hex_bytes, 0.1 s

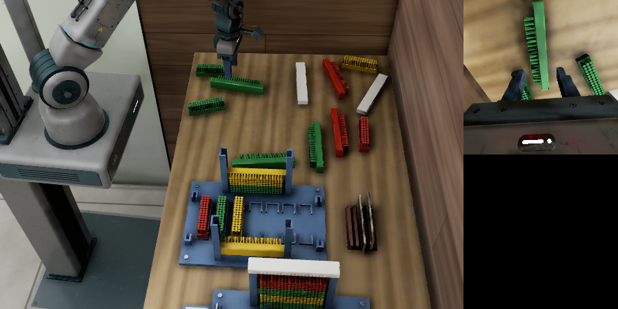R -47 1048 1269, 0 100 -1, -27 -1 -96, 52. Base. Camera 1928, -3 75 66, 100 4 0

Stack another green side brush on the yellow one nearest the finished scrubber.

8167ED88080080080087D800800800
